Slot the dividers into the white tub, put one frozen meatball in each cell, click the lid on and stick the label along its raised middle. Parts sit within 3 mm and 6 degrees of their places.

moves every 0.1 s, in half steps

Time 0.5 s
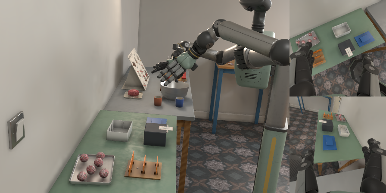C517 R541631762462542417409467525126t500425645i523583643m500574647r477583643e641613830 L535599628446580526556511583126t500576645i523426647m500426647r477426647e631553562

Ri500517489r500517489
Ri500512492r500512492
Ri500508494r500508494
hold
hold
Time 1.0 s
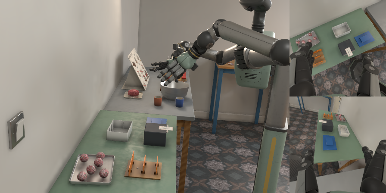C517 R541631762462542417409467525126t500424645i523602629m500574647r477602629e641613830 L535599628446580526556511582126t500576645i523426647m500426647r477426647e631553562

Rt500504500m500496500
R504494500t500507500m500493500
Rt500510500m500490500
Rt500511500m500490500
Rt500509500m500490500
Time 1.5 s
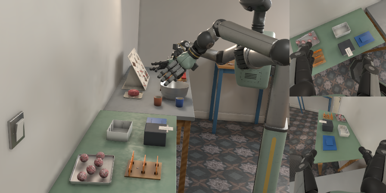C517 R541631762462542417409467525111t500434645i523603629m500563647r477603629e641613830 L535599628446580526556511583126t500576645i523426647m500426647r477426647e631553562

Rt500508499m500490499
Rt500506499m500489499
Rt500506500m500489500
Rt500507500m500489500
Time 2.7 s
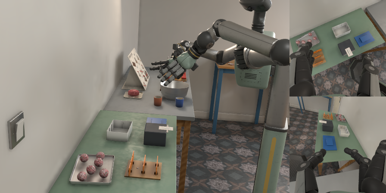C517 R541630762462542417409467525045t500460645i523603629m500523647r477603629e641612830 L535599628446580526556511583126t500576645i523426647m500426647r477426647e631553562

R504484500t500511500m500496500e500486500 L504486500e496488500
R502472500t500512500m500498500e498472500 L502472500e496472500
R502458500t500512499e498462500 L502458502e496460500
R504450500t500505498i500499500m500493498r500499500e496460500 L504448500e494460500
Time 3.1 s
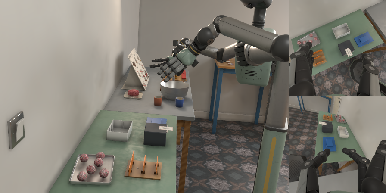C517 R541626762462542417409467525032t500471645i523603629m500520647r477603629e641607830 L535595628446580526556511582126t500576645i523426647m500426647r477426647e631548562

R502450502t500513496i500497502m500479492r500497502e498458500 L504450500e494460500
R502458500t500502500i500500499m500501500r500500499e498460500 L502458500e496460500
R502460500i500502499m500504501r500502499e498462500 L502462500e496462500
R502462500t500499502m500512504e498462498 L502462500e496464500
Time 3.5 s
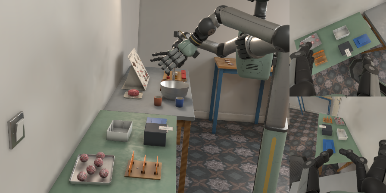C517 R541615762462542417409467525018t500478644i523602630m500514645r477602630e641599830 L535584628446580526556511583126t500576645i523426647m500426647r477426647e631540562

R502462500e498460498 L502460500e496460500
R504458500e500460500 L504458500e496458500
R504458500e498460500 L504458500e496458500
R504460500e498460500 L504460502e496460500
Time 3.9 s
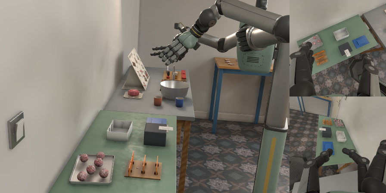C517 R541606762462542417409467525024t500478645i523603629m500520646r477603629e641590830 L535575628446580526556511583126t500576645i523426647m500426647r477426647e631531562

R502460500e498460500 L502460500e496460500
R502460502e498460500 L502460500e496462500
R502464500e500464498 L502464500e498462500
R504476500e500470498 L504476500e498468500
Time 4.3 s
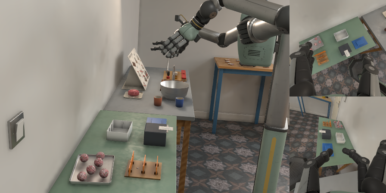C517 R541598762462542417409467525024t500478645i523603629m500520646r477603629e641581830 L535567628446580527556511582126t500576645i523426647m500426647r477426647e631522562

hold
hold
R502500500
hold
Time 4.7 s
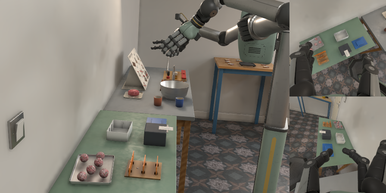C517 R541597762462542417409467525024t500478645i523603629m500520646r477603629e642580830 L535566628446580526556511583126t500576645i523426647m500426647r477426647e631521562

hold
B500501500
B502505503
B504513507
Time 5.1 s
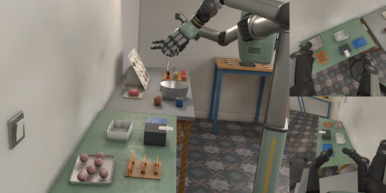C517 R541597762463541417409467524024t500478645i523603629m500520646r477603629e641580829 L535566627445580526555511583126t500576645i523426647m500426647r477426647e631521561

B506522511
B508531515
B510539519
B512545522
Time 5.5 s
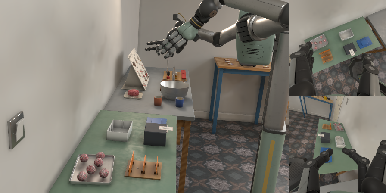C517 R530597746466541415408467520024t500478645i523603629m500520646r477603629e627580818 L530566611444580524552511585126t500576645i523426647m500426647r477426647e630521549

B513551525
B514555527
L504498500 B515560530
B516563532
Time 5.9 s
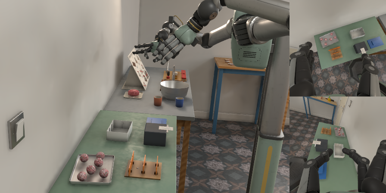C517 R512597714473541413407467513024t500478645i523603629m500520646r477603629e603580794 L524566580442580519544511589126t500576645i523426647m500426647r477426647e628521526

B517564532
B517567533
B517567533
B516564531
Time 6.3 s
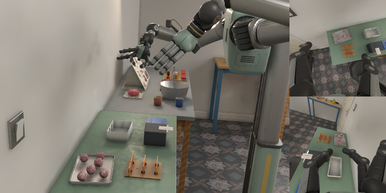C517 R494597674482542411406467503024t500478645i523603629m500520646r477603629e577580763 L519567542441580514535510593126t500576645i523426647m500426647r477426647e628521499

B516562531
B514557528
B513552526
B512547524
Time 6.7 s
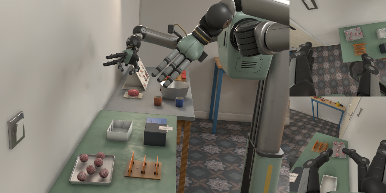C517 R482597637490542410406467495024t500478645i523603629m500520646r477603629e557579734 L518567507440580508527510596126t500576645i523426647m500426647r477426647e631521475

B511540520
B509533516
B507526513
B505518509
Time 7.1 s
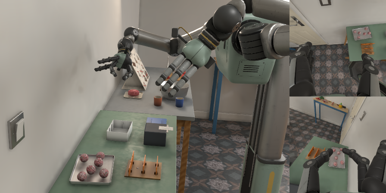C517 R477597616495542409406467490024t500478645i523603629m500520646r477603629e546579715 L519567489440580506522510597126t500576645i523426647m500426647r477426647e633521461

B503509505
hold
hold
hold
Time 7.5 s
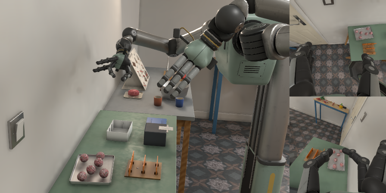C517 R476597612496542409406467489024t500478645i523603629m500520646r477603629e544579712 L520566485440580504521511597126t500576645i523426647m500426647r477426647e634521459

hold
hold
R506518492502504498500
R515540489506506496500
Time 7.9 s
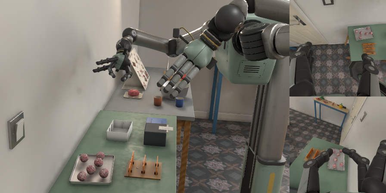C517 R475598612495542409406467490024t500478645i523603629m500520646r477603629e544580712 L520566485440580504521511597126t500576645i523426647m500426647r477426647e633521459

R523564485510510494500 L504498504
R527584481512514493500
R531598477512516491500
R529598475512516491500
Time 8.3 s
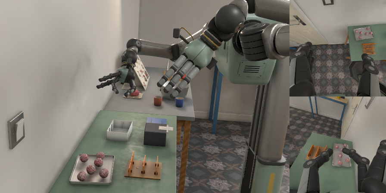C517 R481616607490550414404474496024t500478645i523603629m500520646r477603629e549587711 L520566485440580504521511597126t500576645i523426647m500426647r477426647e633521459

R529598473514516491500
R529600473514516491500
R531602473514516491500
R531600475514518491500
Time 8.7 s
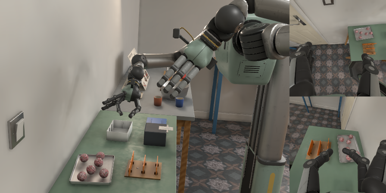C517 R487639601484560421402481505024t500478645i523603629m500520646r477603629e554596707 L520567485440580505521511597126t500576645i523426647m500426647r477426647e633521459

R529598475514518491500
R529596475514516491500e513534471
R527590477512514493500e511530472
R525580479512512493500
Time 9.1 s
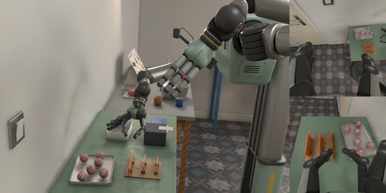C517 R492658596480568429402487514024t500478645i523603629m500520646r477603629e557604701 L520566485440580504521511597126t500576645i523426647m500426647r477426647e633521459

R519556487508510494500
R512536493506506498500
R506518496502504500500
R504510500502502498500
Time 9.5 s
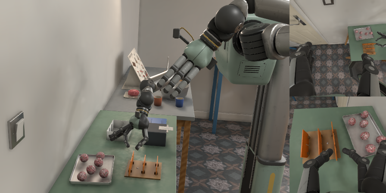C517 R495670593478572435403489520024t500478645i523603629m500520646r477603629e559607697 L520567484440580505521510597126t500576645i523426647m500426647r477426647e633521459

hold
R502498500
hold
hold
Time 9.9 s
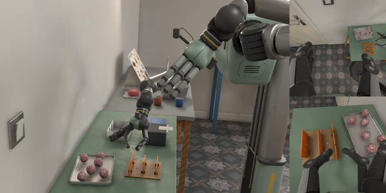C517 R495671592479573435403490520024t500478645i523603629m500520646r477603629e558608696 L520567485440580505521510597126t500576645i523426647m500426647r477426647e633521459

R506516498
R508532496500498502500
R506534494
R500526494
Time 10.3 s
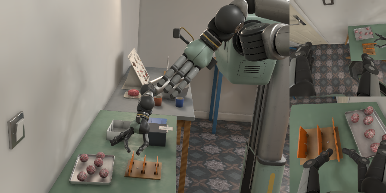C517 R496676591479573435402489519024t500478645i523603629m500520646r477603629e559609695 L520566485440580505521510597126t500576645i523426647m500426647r477426647e633521459

R498516496
R500508498
hold
hold
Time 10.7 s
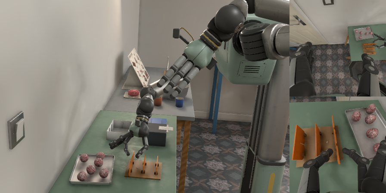C517 R496679590479573435402489519024t500478645i523603629m500520646r477603629e559610693 L520567485440580505521510597126t500576645i523426647m500426647r477426647e633521459

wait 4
R502500504
hold
hold
hold
Rt500504500m500497500
Rt500505500m500495500
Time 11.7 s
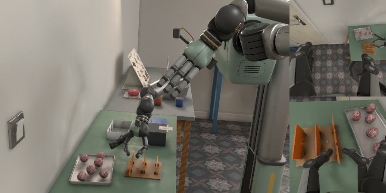C517 R496679591479573435403489519024t500478645i523603629m500520646r477603629e560610693 L520566485440580505521510597126t500576645i523426647m500426647r477426647e633521459

Rt500505500
Rt500505500m500495500
Rt500505500m500495500
Rt500505500m500495500
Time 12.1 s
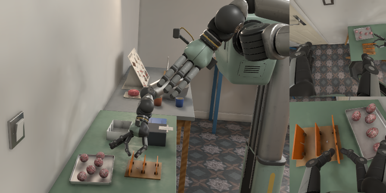C517 R496679591479573435403489519011t500484645i523603629m500514647r477603629e560610693 L520567485440580505521510597126t500576645i523426647m500426647r477426647e633521459

Rt500505500m500495500
Rt500505500m500495500
Rt500505500m500495500
Rt500505500m500495500
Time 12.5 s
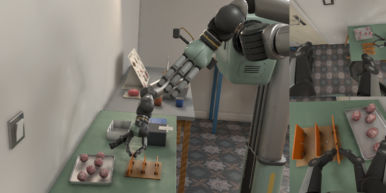C517 R496679591479573435403489519002t500489645i523603629m500509647r477603629e560610693 L520567485440580505521510597126t500576645i523426647m500426647r477426647e633521459

R502486502t500506497i500499501m500491496r500499501
R502468502t500518490i500497503m500473483r500497503
R499448512t500528481i500494505m500460468r500494505
R497436526t500530479i500493506m500458464r500493506
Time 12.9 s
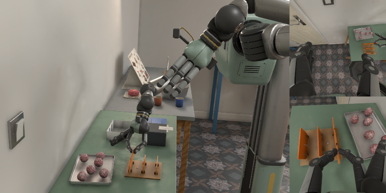C517 R495673591479573435403489519000t500492644i523600632m500506646r477600632e559609695 L520567484440580505521510597126t500576645i523426647m500426647r477426647e633521459

R492442552i500493505m500457465r500493505
R487458578t500529481i500494505r500494505e502460554
R484478595i500493505r500493505
R481492605498502500500i500493504r500493504
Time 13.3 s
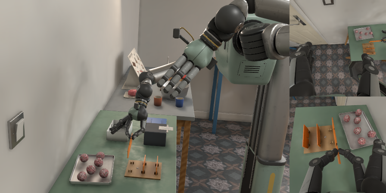C517 R493663606478573435403489520000t500493644i523592638m500506646r477592638e560601706 L520566485440580505521510597126t500576645i523426647m500426647r477426647e633521459

R481498609
R479500609i500495503r500495503
R479500607i500494503r500494503
R481500605t500528481i500493503r500493503
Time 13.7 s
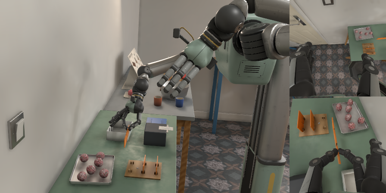C517 R488663630478573435403489521000t500493644i523585642m500506646r477585642e565593716 L520566485440580505521511597126t500576645i523426647m500426647r477426647e633521459

R479500607500502500500
R479502607i500496502r500496502
R479500607e501464524
R481500607
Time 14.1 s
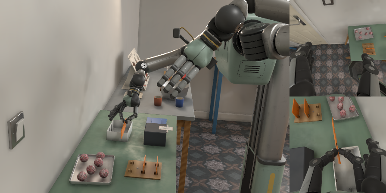C517 R484664653478573435403489521000t500493644i523579645m500506646r477579645e567586722 L520566485440580505521511597126t500576645i523426647m500426647r477426647e633521459

R481500605502502500500
R484500591
R487500576
R492500552
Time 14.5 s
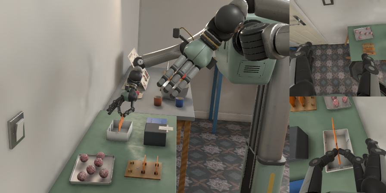C517 R480664674477573435403489522000t500493644i523578645m500506646r477578645e565581725 L520566485440580504521511597126t500576645i523426647m500426647r477426647e633521459

R497500530
R497498514
R502498506
R502498502
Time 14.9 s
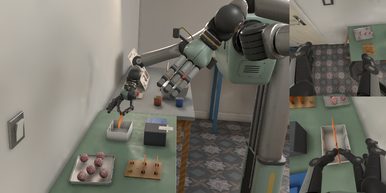C517 R479664678477573436403489522000t500493644i523578645m500506646r477578645e565580725 L520566485440580504521511597126t500576645i523426647m500426647r477426647e633521459

R502498500
hold
hold
R502498500500500502500
hold
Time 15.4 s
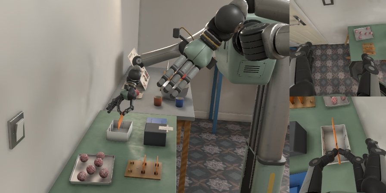C517 R479664678477573436403489522000t500493644i523578645m500506646r477578645e565580725 L520566485440580504521511597126t500576645i523426647m500426647r477426647e633521459

hold
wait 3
R502498498
hold
hold
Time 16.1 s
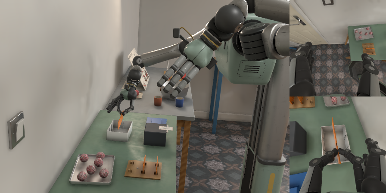C517 R479664678477573436403488522000t500493644i523578645m500506646r477578645e565580725 L520566485440580504521511597126t500576645i523426647m500426647r477426647e633521459

hold
R502504500496500500500
R502508500492502500500
R502508500492502500500
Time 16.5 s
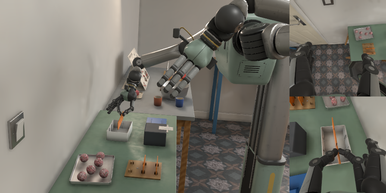C517 R479665678476571433403489523000t500493644i523578645m500506646r477578645e565581724 L520566485440580504521511597126t500576645i523426647m500426647r477426647e633521459

R502510500492502502500
R500512498
R502514500496500500500
R502514500498500500500
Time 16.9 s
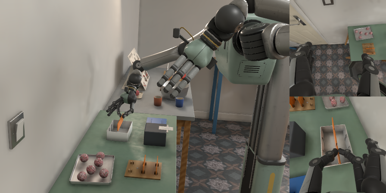C517 R479668678476568431404490524000t500493644i523578645m500506646r477578645e564583723 L520566485440580504521511597126t500576645i523426647m500426647r477426647e633521459

R502516500
R502522500
R502526500t500528482m500457464
R502530500
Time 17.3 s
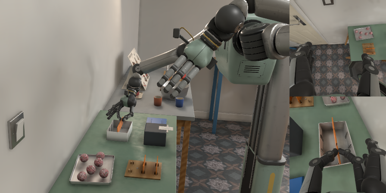C517 R479673678475568431404490524000t500493644i523578645m500506646r477578645e562585720 L520566485440580504521511597126t500576645i523426647m500426647r477426647e633521459

R502528498
R502526500
R502520500
R502512500
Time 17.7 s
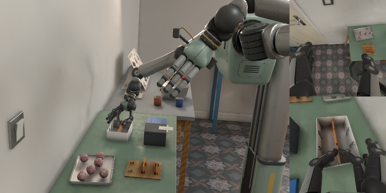C517 R479679678475568431404490524000t500493644i523578645m500506646r477578645e560588718 L519566485440580504521511597126t500576645i523426647m500426647r477426647e633521459

R502506498
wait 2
Rt500522487m500465475
R502498500t500508497m500486494
Rt500499500m500499500
Rm500501500
R502498498t500500499
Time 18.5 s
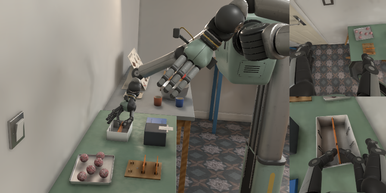C517 R479679678475568431404490524000t500491644i523578645m500509647r477578645e559588717 L520566485440580504521511597126t500576645i523426647m500426647r477426647e633521459

Rt500500499m500500499
Rt500497499m500502499
R502496500t500492500i500508496m500507499r500508496
R502480500t500487501i500514492m500512500r500514492
